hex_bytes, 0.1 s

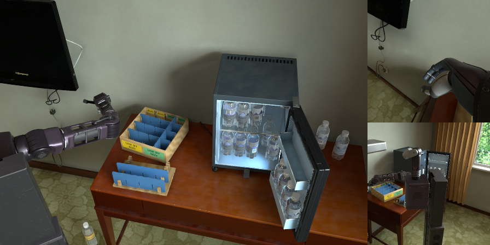R -500 1266 1563, -31 95 11, 12 -7 99, 13, tips 12 27 104, 20 52 105, 5 52 105, -9 34 55, -18 32 50. Base. Camera 1425, -2 66 75, 100 3 0

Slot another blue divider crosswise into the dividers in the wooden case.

800800800800800800D7F8008008008008008008008008008008008008008008006EB7EF7E2
